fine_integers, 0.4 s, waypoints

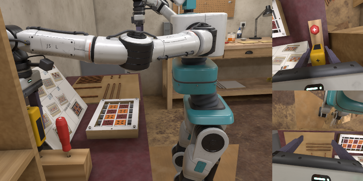R 310 -208 281, 0 0 -100, 0 100 0, 128. L 547 530 153, -1 0 -100, -10 100 0, 64. Base. Camera 189 989 450, 13 -93 -35, -99 -12 -5
30957,-20787,28144,-5,-31416,-7,12800,54658,53007,15283,1535,-31314,-24,6419,0,0,0

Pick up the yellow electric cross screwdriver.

30952,-20798,28143,-4,-31416,-2,12800,54675,53032,13376,1546,-31343,-1,2419,0,0,4
